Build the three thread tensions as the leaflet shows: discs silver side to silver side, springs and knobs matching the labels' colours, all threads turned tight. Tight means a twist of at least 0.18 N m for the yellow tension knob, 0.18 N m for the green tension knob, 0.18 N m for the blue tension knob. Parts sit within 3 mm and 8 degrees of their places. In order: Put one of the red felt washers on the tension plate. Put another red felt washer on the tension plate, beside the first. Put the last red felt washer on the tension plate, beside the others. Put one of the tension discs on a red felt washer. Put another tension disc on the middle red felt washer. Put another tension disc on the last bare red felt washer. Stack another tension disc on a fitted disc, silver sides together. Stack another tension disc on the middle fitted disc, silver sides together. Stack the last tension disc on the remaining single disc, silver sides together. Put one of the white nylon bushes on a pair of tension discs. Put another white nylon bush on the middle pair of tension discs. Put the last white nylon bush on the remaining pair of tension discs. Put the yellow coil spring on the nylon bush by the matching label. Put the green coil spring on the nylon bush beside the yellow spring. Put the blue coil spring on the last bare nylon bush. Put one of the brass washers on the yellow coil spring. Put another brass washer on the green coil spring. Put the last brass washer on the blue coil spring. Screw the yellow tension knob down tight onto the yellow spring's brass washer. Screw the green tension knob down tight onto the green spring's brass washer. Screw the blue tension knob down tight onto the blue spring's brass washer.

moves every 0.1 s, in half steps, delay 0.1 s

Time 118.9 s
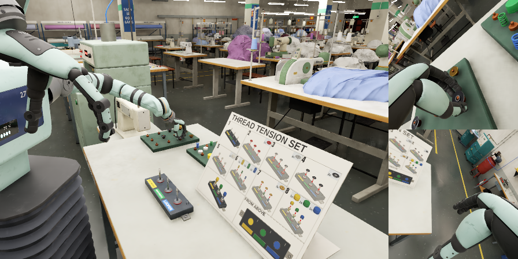C522 R461529323500600500599500484081t513490603i518589604m503590605e378511288 L482626543502600502429503430018t513476605i520446606m505444605e396560547

L498472497t500492498
L497458492
L495446475500504500500
L492440442500510500500
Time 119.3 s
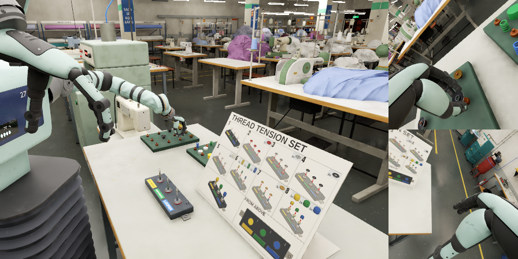C522 R461529323500600500599500484081t513490603i518589604m503590605e378511288 L482620541502600502429503430018t513476605i520446606m505444606e395554548

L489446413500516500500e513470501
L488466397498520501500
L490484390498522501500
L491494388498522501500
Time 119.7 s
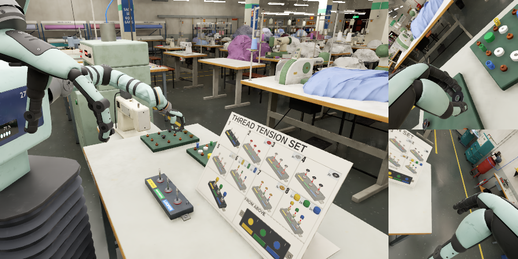C522 R460529323500600500599500484081t513490603i518589604m503590605e379511288 L480611522502600502420503440018t513476605i520446606m505444606e399553547

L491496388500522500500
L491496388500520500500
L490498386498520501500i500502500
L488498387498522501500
